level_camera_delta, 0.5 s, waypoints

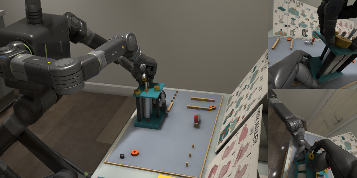R 6 652 1374, 0 100 -1, 74 1 67, 26, tips 14 26 125, 25 68 125, 6 67 125, -10 40 61, -21 39 55. L 38 794 1371, -23 64 -73, -95 1 31, 68, tips 16 8 124, 16 -104 124, 6 -45 63, -10 -43 56, -22 -42 51. Base. Camera 821, -3 45 89, 100 6 0

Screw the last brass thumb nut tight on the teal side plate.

R502500500501403500490t501505500i499496500m500496500r500500505l500500505 L500502500500500501485t502473503i498521504m500501500r500500500l501501501 B500500500
